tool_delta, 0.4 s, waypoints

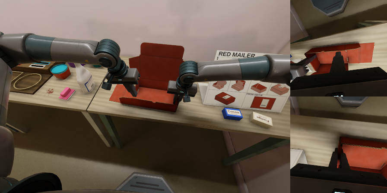R 179 541 421, 4 98 21, -98 0 20, 9. L -54 448 400, 26 95 18, -94 21 25, 0. Base. Camera 1349, 0 76 65, 100 0 0

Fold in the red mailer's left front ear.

R480480513501500499491 L514562546484507501500 B500500500
